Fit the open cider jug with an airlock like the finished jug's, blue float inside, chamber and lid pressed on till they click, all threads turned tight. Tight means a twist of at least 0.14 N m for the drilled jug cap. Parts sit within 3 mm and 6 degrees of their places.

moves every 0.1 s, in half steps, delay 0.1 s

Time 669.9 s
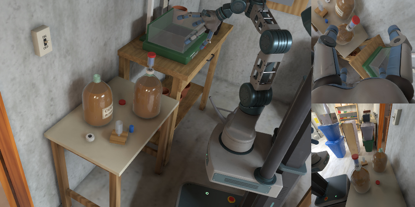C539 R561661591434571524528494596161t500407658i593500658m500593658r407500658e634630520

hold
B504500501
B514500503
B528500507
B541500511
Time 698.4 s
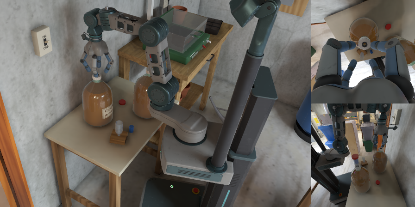C539 R450703557502600499600498499062t500460658i540500657m500540658r459500658e513632524

R526468449493432491500
R526480451493432493500
R526492453493430495500
R525506459493430495500
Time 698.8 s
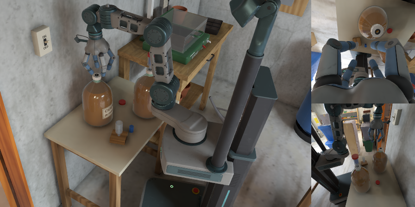C539 R456695544510599497585493552062t500460658i540500657m500540658r459500658e518631523

R525520463492430497500
R524536467492430501500
R524552469492430503500
R524568469493432505500
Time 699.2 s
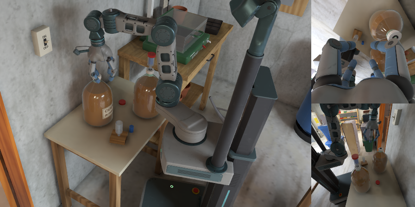C539 R461698535513599498547496588062t500460658i540500657m500540658r459500658e524631526

R526582471493432507500
R529592473495436511500
R535598476496442514500
R539598477498448514500
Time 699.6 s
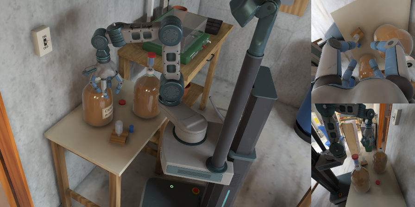C539 R467716529509600499499501600062t500460658i540500657m500540658r459500658e530630526

R543596479498452514500
R546590484501460512500
R546582485501466512500e513502512
R536566486501476510500e504506513
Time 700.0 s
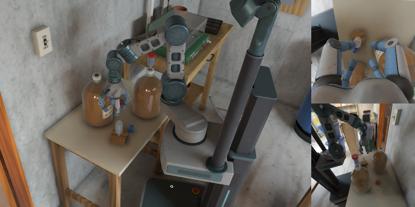C539 R475737524499600501464499593062t500460658i540500657m500540658r459500658e535630527

R525552491499486506500e495508507
R513534496500492504500
R506514499
hold
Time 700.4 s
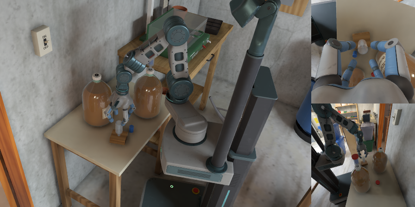C539 R481748522494600501452496587062t500460658i540500657m500540658r459500658e534631529

hold
R498502500
R496514500500500496500
R496528501499500492500e464514500
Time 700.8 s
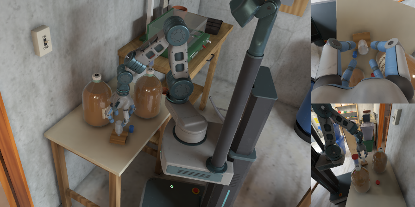C539 R481749522494600501452496587062t500460658i540500657m500540658r459500658e534631529

R496542501499500492500
R498550502499500494500
R498552500
R500548502500500498500
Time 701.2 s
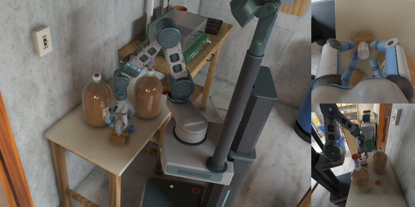C539 R481757522499600500451500587062t500460658i540500657m500540658r459500658e525635528

R502538502
R500526500
R500512500
R500504500
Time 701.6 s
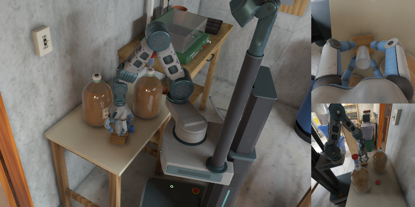C539 R481766523501600500451500587062t500460658i540500657m500540658r459500658e517638527

hold
hold
Rt500506500i495500500m500495500r505500500
hold
Rt500506500m500495500r505500500
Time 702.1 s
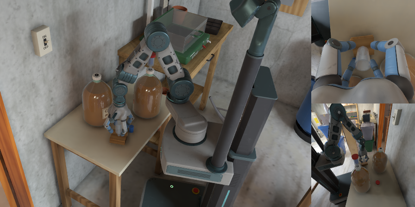C539 R481766523500600500451500587060t500461658i540500657m500540658r460500658e516638527

Rt500506500i495500500m500495500r505500500
Rt500506500i495500500m500495500r505500500
Rt500506500m500495500r505500500
Rt500506500i495500500m500495500r505500500
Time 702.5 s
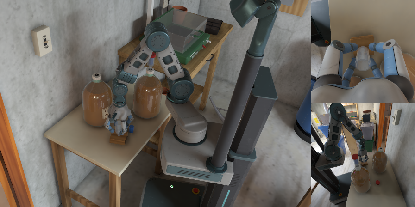C539 R481766523500600500451500587046t500469658i534500657m500533658r466500657e516638527

Rt500506500i495500500m500495500r505500500
Rt500506500m500495500r505500500
Rt500506500i495500500m500495500r505500500
Rt500501499i495500500m500499500r505500500
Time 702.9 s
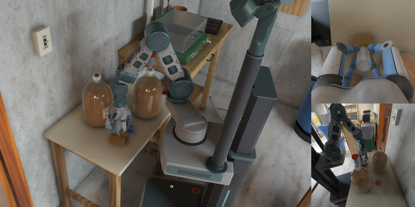C539 R481766523500600500451500587034t500476658i528500657m500528658r472500657e516638527

Rt500500499r505500500
Rt500503499i499500500m500497499r501500500
R500500500t500511496i489500495m500485494r512500495
Rt500518492i478500489m500475488r523500488
Rt500522488i471500483m500467482r530500482
R500496500t500521489i472500484r529500483
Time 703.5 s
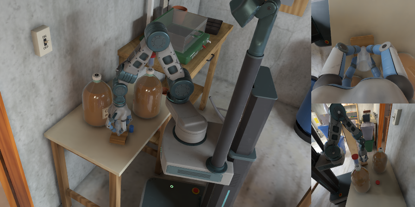C539 R481766523500600500451500587030t500478658i524500657m500527658r475500658e516638527

R500482500
R500462500
R498442500500500502500
R494428499500498504500
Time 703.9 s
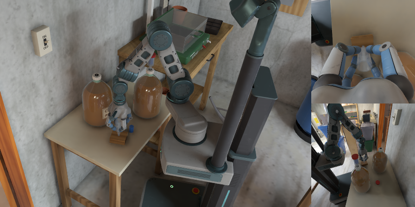C539 R481762523500600500451500587029t500479657i524500657m500527658r476500657e520637527

R486414500499498510500
R478404501498496514500
R473402505498496518500
R467404506499498522500
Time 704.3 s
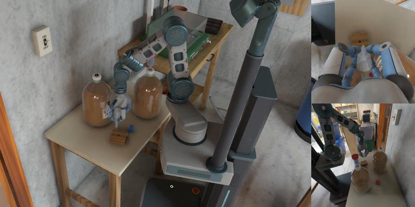C539 R478744523493600499450497586029t500479657i524500657m500527658r476500657e536631530

R461406509499498524500
R456410513499498524500
R453412518500500520500
R453412522502502516500
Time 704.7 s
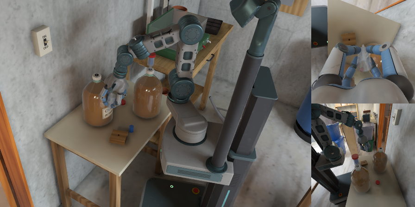C539 R469724525476597498450489586029t500479657i524500657m500527658r476500657e550630531

R454414529503504510500
R457416537503504506500
R460420549504506502500
R463426558504508500500e471498507
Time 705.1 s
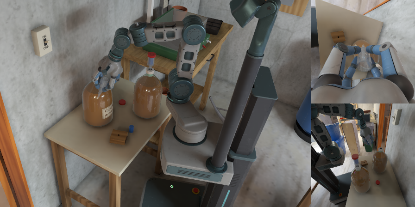C539 R460705531468595500453483586029t500479657i524500657m500527658r476500657e552630531

R467436569503510494500
R475448575502512486500
R475466572501512476500
R476482564498512469500
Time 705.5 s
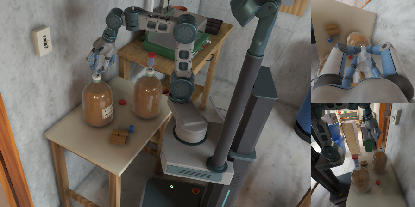C539 R453691546472596504458484589029t500479657i524500657m500527658r476500657e542630533

R477494554495510471500
R481502544495508475500
R486504533494508479500
R489506523496506485500t500519490i473501484r529501483e448522516
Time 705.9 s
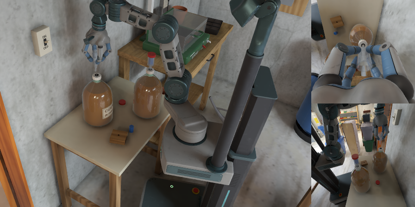C539 R449688558493600502462495593029t500479657i524500657m500527658r476500657e523634537

R495506511499502492500
R501502506
hold
hold
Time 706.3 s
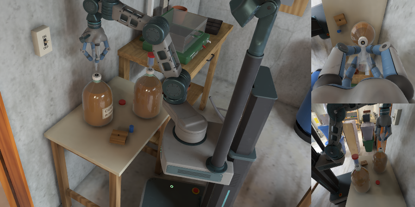C539 R448689561500600500464500593029t500479657i524500657m500527658r476500657e516637539

R500512498502500502500
R502524496504500502500e512520530
R504526497504500502500e508528535
R504526500
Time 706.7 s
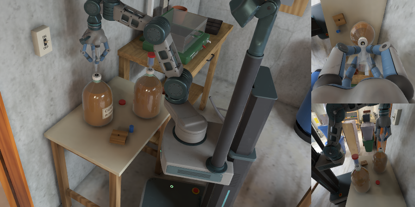C539 R448691560499600502464498593029t500479657i524500657m500527658r476500657e517639542

R500520496
R500512496t500519491i473501485m500468482r529501484
R502508500i473501484r529501483
R500508500i473501484r529501483
